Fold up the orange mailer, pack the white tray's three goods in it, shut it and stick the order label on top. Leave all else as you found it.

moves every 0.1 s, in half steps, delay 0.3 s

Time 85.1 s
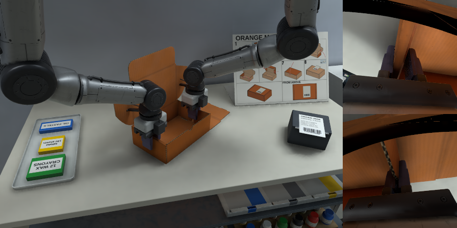C533 R521641461500600500566500575003e587555432 L484639418498600498566503575022e427556375

L492502491500498500491
L496502493497498503491
hold
L496504496
hold
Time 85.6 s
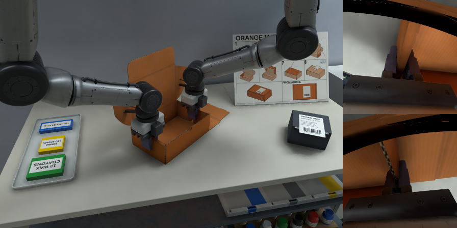C533 R521641460500600500566500575003e587555432 L483639416501600502566498575014e424555372

L496504496497498500490
L497504497497498500494
hold
hold
R503502500500500500520 L499512499499498501500
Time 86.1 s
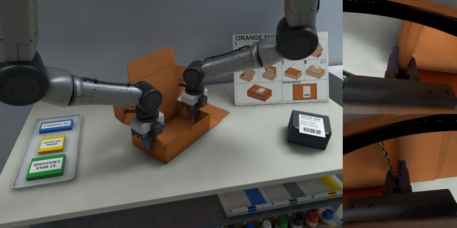C533 R521641460500600500566500575003e587555432 L482639416500600501566500575009e424555372

L500520500497498503500
L499526499
L500532500499498501505
L499536499
L499530499499498501507
R500498500 L499528496499498501504
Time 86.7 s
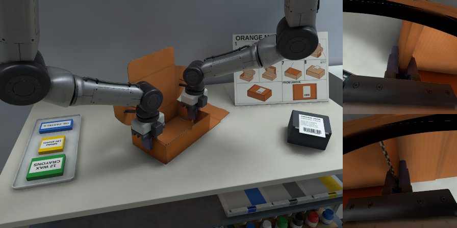C533 R521641460500600500566500575008e587554432 L482639416499600500566501575010e425556373

L499524496
L497520494
L496520493
hold
hold
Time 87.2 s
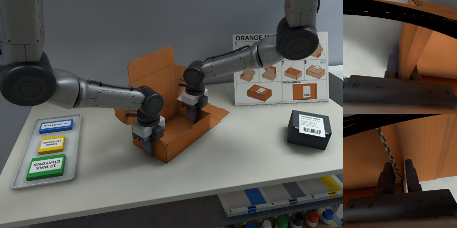C533 R521641461500600500566500575023e587555432 L483643417499600500565501576010e427556374

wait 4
R500500497
hold
hold
hold
R501480499 L496516493497500500490
R501462499 L496512493
R504454502 L496508493
R508454500497502500488 L496504493499502501500
R523458498497508500500 L497502494499508501500
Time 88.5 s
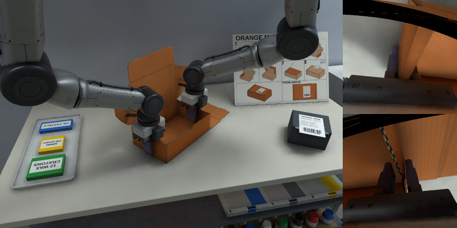C533 R521639460500600500566500575023e588554432 L483643417499600499565501576009e427556374

R541468494497514503500e550480497 L499502496499516501500
R558478489496520504500 L500502497499524501500
R571484488496524504500 L500502500499526501500
R576490484497526506500 L500502500499526501500
R577494483497524506500 L501502499499524501500e494494520
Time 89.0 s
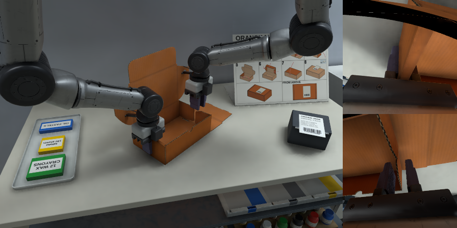C533 R526628460499600499570502571023e597551432 L482643416499600499570501572009e426556374

R566496485496520504500 L501502499499522501500
R548498490497514503500 L500502500499516501500
R526500495499508501500 L499502499
R509502497499502501500
hold
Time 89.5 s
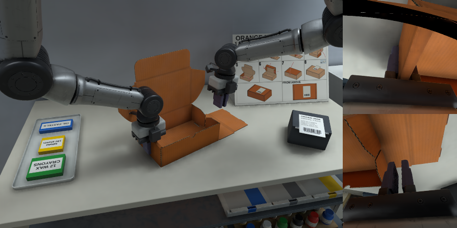C533 R545625456494600496584507554011e614543426 L482643416499600500584501555009e424555378

R500500500
R504500502
R519504512498500504500 L499504499
R540510525495500510500 L499506499500502500500
R564514542491500514500 L499506499502502496500
